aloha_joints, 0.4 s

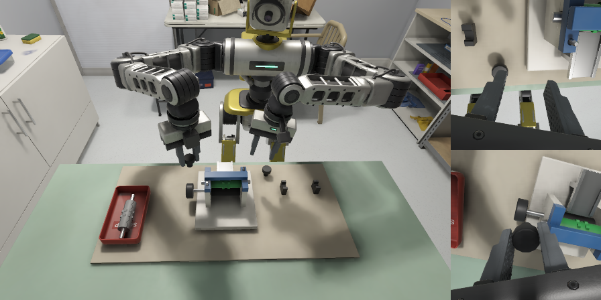R joints 102 41 -82 85 -82 107 -164, 485 -217 1017, -1 0 -100, -51 86 0, 28. L joints 101 16 -85 93 -78 88 70, 417 -20 980, 2 -15 -99, -14 -98 15, 44. Torso joints 336. Camera 931 -114 1498, -71 -2 -71, -4 100 2
[1.766, 0.285, -1.491, 1.631, -1.361, 1.538, 1.227, 0.40, 1.779, 0.713, -1.430, 1.489, -1.427, 1.864, -2.865, 0.26, 0.336]

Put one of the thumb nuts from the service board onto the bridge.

[1.758, 0.298, -1.625, 1.751, -1.391, 1.526, 1.804, 0.40, 1.747, 0.543, -1.448, 1.328, -1.476, 1.814, -2.914, 0.00, 0.337]
